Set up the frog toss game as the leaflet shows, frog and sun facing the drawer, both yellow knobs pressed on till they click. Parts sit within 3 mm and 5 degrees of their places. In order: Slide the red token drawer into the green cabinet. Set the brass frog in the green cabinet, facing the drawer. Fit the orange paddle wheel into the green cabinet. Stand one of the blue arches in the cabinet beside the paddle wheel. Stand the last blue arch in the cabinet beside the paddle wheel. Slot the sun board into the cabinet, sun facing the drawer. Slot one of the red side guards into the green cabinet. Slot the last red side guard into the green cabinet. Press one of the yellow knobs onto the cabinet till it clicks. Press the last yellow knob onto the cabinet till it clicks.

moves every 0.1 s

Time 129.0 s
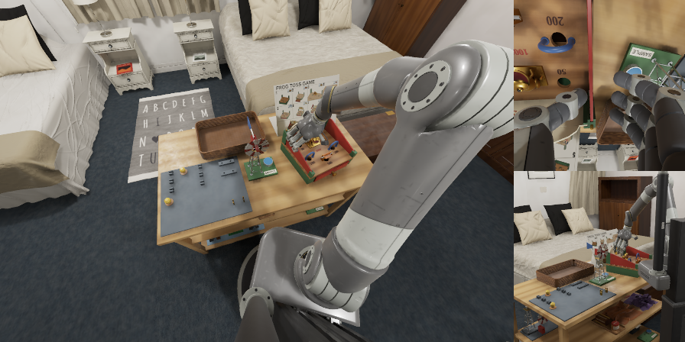C559 R550660384479596517411488457035t500470676i530528678m500528678r470528678e562536292

R468455476497504500500
R465456473497504499500
R464458472497505499500
R462460470497505500500
R460464470497505500500
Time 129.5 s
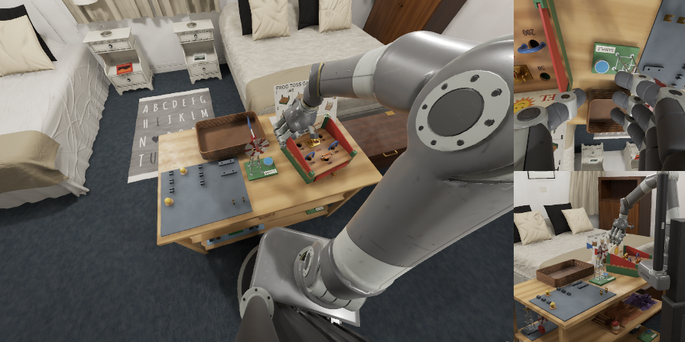C559 R531636370482597515407488466038t500468676i530529678m500529678r470529678e549526271

R456469471497505499500
R450476472496506499500
R447485473496506500500
R444495475497505500500
R443504477497505499500
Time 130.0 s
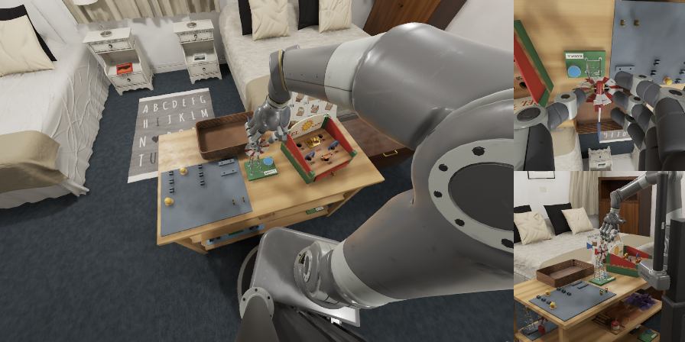C559 R503625354485598512403488477038t500468676i530529678m500529678r470529678e541523258

R443513480497505499500
R444519484498505500500
R446524486498505500500
R447528487498505500500
R447531489499505500500
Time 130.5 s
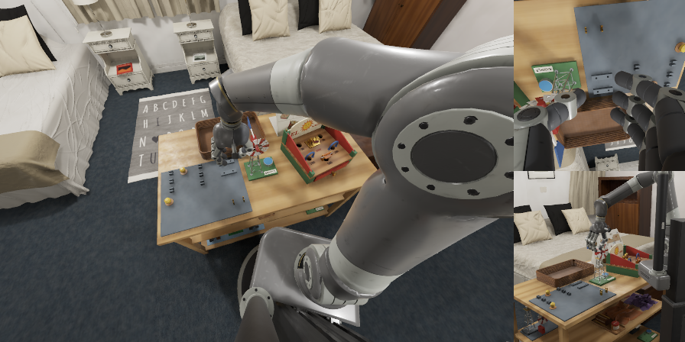C559 R473636345488599508401489487038t500468676i530529678m500529678r470529678e538526271

R448532490499504500500
R448533489498504500500
R448533489498505500500
R449532490499505500500
R449532490499505500500
